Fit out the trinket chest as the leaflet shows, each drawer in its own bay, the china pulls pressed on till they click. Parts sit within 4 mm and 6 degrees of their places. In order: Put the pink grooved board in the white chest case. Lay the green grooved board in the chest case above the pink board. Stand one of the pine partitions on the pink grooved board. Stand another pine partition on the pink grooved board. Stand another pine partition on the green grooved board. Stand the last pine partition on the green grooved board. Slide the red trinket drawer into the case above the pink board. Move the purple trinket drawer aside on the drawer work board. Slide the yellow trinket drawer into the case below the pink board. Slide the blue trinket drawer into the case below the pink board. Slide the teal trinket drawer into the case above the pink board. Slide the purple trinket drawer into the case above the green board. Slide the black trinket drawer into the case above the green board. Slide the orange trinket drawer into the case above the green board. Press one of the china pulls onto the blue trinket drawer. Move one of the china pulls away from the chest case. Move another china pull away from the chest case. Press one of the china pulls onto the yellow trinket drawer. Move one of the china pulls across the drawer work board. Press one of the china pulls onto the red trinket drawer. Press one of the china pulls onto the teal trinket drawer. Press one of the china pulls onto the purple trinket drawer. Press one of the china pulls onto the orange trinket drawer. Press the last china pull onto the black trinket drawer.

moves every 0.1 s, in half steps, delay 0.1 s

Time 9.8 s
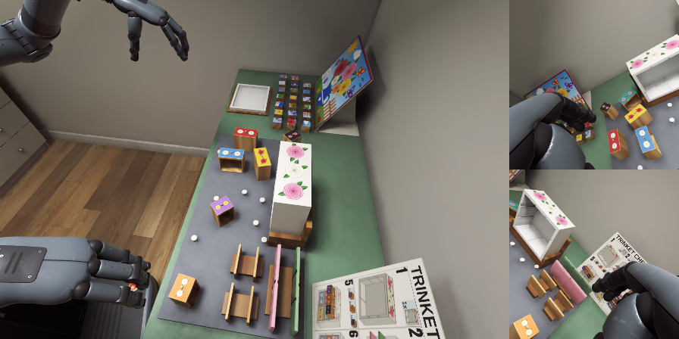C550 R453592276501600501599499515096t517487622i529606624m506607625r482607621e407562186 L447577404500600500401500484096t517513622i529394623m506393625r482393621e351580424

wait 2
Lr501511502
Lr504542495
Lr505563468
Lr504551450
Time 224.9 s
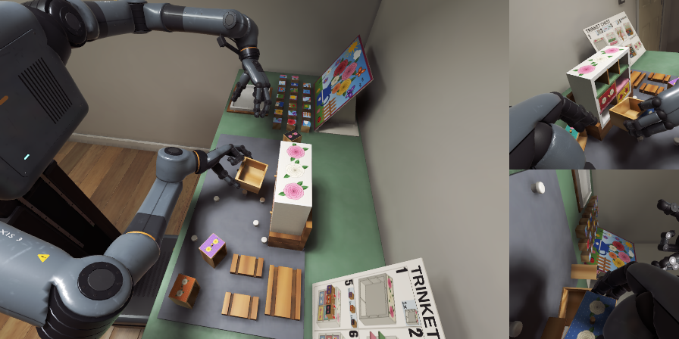C550 R499654371580558486524490596080t516498624i528595625m506595625r487542556e450597270 L501623418472591469427500568096t517511623i529399625m506394624r487460566e411579470

R522544479479482485500e507488500
R525526487489490490500
R522510494495494496500
R512502497
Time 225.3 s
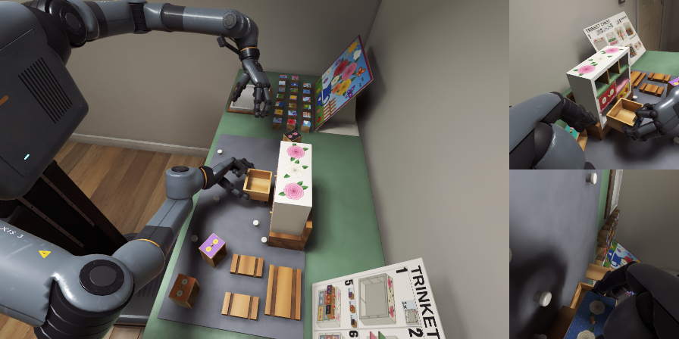C550 R504660368586550488514499599080t516498624i528595625m506595625r487542556e451595270 L501624418472591469427500568096t517511623i529399625m506394624r487460566e411579470

R506500499
hold
hold
R500498500499500498500
R503498501
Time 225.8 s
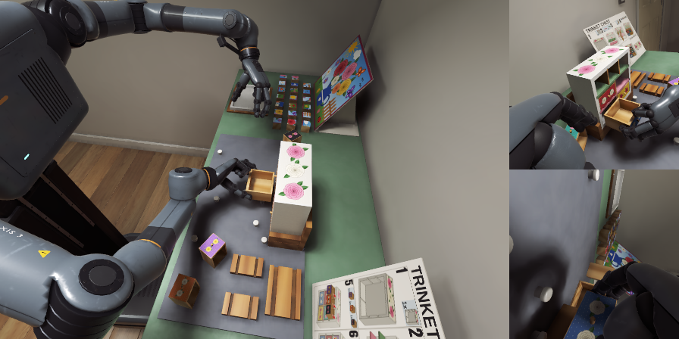C550 R505660367586549488514499599080t516498624i528595625m506595625r487542556e451595270 L501624418472591469427500568096t517511623i529399625m506394624r487460566e411579470

R507500500
R507500500
R508500498
R508498498
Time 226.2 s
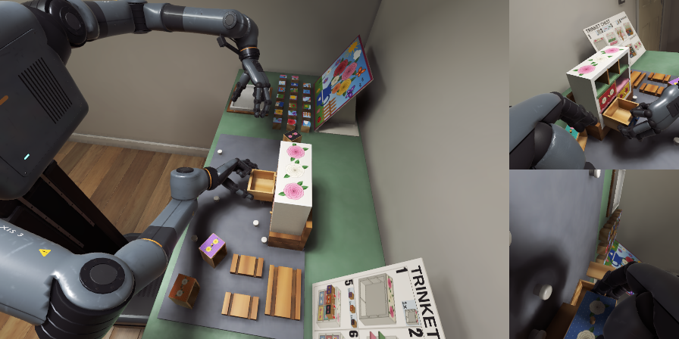C550 R506660368586549488514499599080t516498624i528595625m506595625r487542556e451595271 L501624418472591469427500568096t517511623i529399625m506394624r487460566e411579470

R511498498
R509500499
R504500500
hold
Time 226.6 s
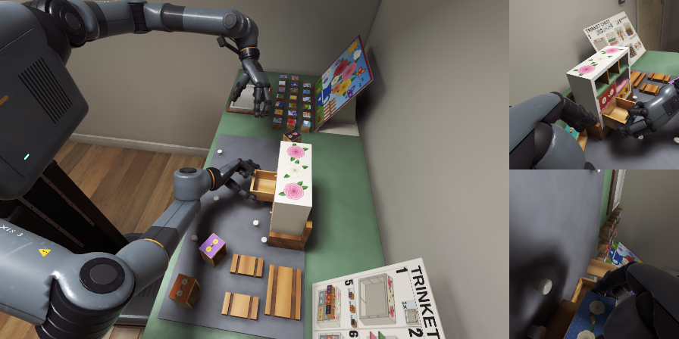C550 R508660367586549488514499599080t516498624i528595625m506595625r487542556e451595271 L501624418472591469427500568096t517511623i529399625m506394624r487460566e411579470

hold
R512498497
R526500496
R535500495
R537500496e507492507
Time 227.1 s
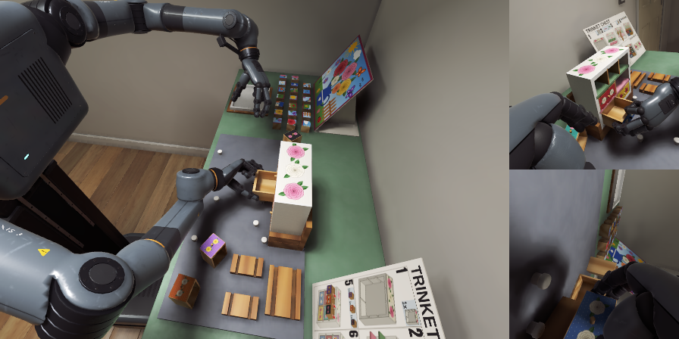C550 R512660367586549488514499599080t516498624i528595625m506595625r487542556e452594271 L501623417472591469427500568096t517511623i529399625m506394624r487460566e411579470

R536500494e507492507
R527500495e505494504
R513500499
hold
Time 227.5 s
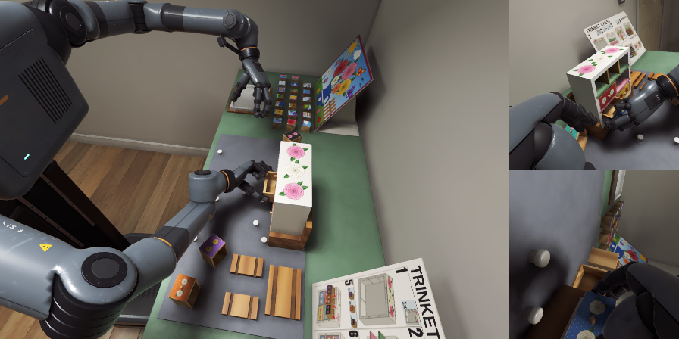C550 R519660366586549488514499599080t516498624i528595625m506595625r487542556e453593272 L501624418472591469427500568096t517511623i529399625m506394624r487460566e411579470

R500498500
hold
Rt502517501i499491501m500491500r500501500
Rt501506501i500497500m500497500r500501500
Rt500499500i500501500m500501500r500499500
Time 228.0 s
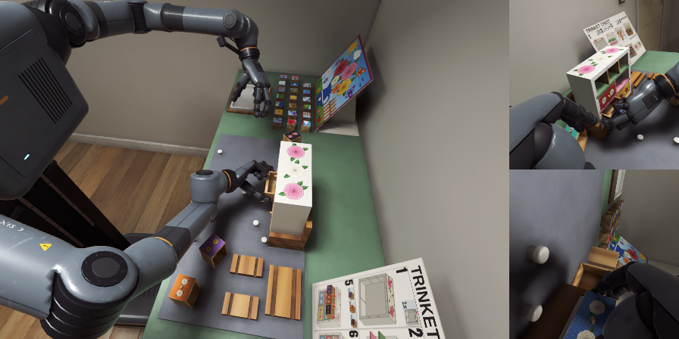C550 R519660366586549488514499599080t517498624i528595625m506595625r486543556e453593272 L501624418472591469427500568096t517511623i529399625m506394624r487460566e411579470

Rt499499500i500501500m500501500r500499500
Rt499499500i500502500m500502500
Rt500498500i500502500m500502500
Rt500495499i500505500m500506500r500500502
